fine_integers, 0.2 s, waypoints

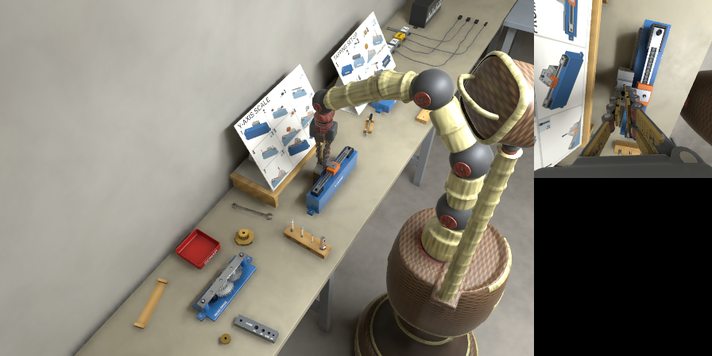R 547 -102 143, 1 -1 -100, -99 -15 0, 7. Base. Camera 13 1050 1472, 38 -54 -75, -86 -51 -7
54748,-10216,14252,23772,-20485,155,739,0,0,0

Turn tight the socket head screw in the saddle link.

55120,-10284,14302,17420,-26173,180,0,-3,6,0
